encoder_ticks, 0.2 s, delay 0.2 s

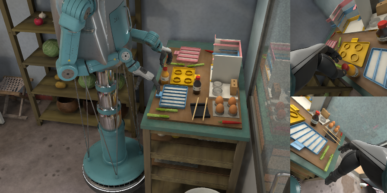R joints -21 6 -35 121 -29 -68 36, 271 -85 950, 0 0 -100, 100 0 0, 96, tips 15 -12 123, 24 105 124, 6 106 125. L joints -10 8 -28 112 -36 -98 88, 296 222 934, 0 0 -100, -44 -90 0, 37, tips 15 -21 124, 24 -73 125, 6 -73 125. Torso joints 516. Base. Camera 640 -1298 1836, -24 77 -59, 96 28 -3
1807,2117,1652,3425,1722,1271,2452,96,15,-12,123,24,105,124,6,106,125,1929,2141,1730,3324,1641,929,3045,37,15,-21,124,24,-73,125,6,-73,125,516,0,0,2048

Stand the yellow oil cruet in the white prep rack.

1807,2117,1653,3425,1723,1271,2452,96,15,-12,123,24,105,124,6,106,125,1927,2141,1731,3312,1641,940,3053,38,15,-21,124,24,-73,125,6,-74,125,516,0,0,2048
